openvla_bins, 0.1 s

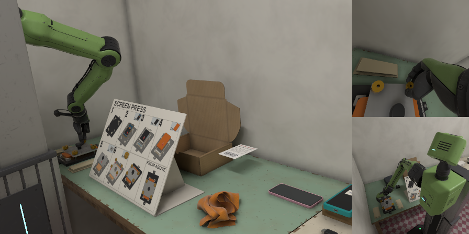R -415 103 1615, 10 96 26, -16 -25 96, 16, tips 14 31 124, 23 61 124, 6 64 125, -10 43 56. Base. Camera 528, -10 -96 -26

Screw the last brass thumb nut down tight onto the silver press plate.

128 128 128 135 162 136 4 128 128 128 128 128 128 128 128 128 128 128 128 128 128 128
